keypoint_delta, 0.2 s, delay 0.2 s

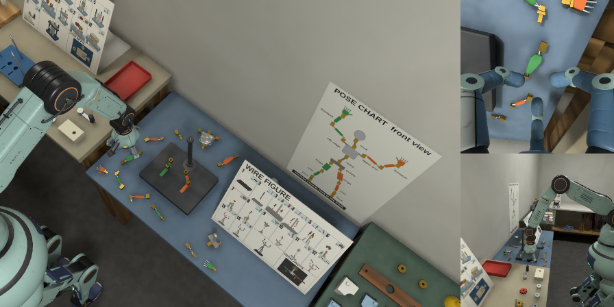R -239 1462 727, 0 100 0, -57 0 82, 39, tips 0 -27 132, 24 14 133, -24 14 133. Base. Camera 2192, 8 89 44, 100 -9 0

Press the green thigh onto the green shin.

R500547498497500504502500496i500500500m500500500
